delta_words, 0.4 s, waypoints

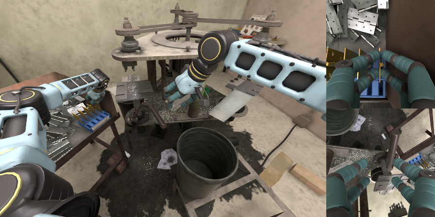R 46 275 367, -34 89 29, -89 -21 -41, 39, tips 19 -28 131, 19 28 131, -19 28 131, -19 -28 131. L -412 458 612, -50 82 29, 50 0 86, 0, tips 18 9 129, 19 -7 128, -19 -8 131, -19 6 131. Base. Head 29 40. Camera 572, 0 65 76, 100 0 0

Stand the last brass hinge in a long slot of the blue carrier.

R right 0 tipaway 0 open 1t500500500i500501500m500500500r500500500 L right 1 down 3 near 1 tipaway 0t500483491i500524486m500528483r500472483 B500500500 E500500
